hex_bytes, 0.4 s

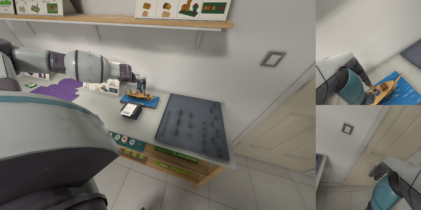R 556 143 93, 0 100 0, 74 0 68, 119, tips 21 -14 152, 30 130 154, 6 130 155. L -120 493 686, 5 99 11, -32 12 -94, 9, tips 22 -37 153, 24 -79 155, 9 -55 92. Base. Head 48 44. Camera 639, 0 69 72, 100 0 0

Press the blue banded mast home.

8008008008008008000008008008008008008008008008007FC819880800800800ECC800800800800800800800800800800800800800800
